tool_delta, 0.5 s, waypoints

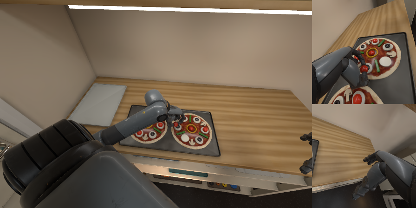R 446 358 128, 0 100 0, 71 0 71, 96, tips 17 -13 122, 29 106 123, 6 107 125, -18 107 121. L 103 548 348, 7 98 -20, -84 -5 -54, 10, tips 17 -27 108, 25 -63 109, 6 -44 69, -13 -41 62. Base. Head 38 48. Camera 1452, 0 74 67, 100 0 0

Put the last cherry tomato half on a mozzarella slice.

R500500500 L569495524497499516497t500498499i500502499m500500500r500500500 B500500500 E500500
